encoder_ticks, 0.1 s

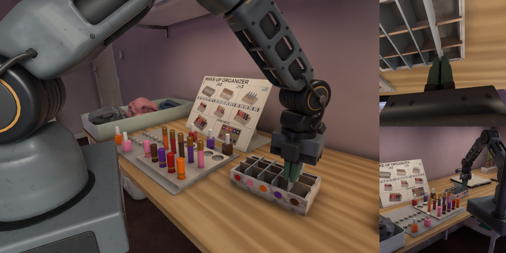R joints 8 48 90 0 41 -30, 562 -68 85, 0 0 -100, 39 -92 0, 2. Torso joints 517. Base. Camera 196 -352 358, 34 88 -33, 93 -38 -5
2135,2598,3076,2044,2520,1702,2,517,0,0,2048

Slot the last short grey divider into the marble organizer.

2136,2603,3077,2044,2514,1701,0,517,0,0,2048
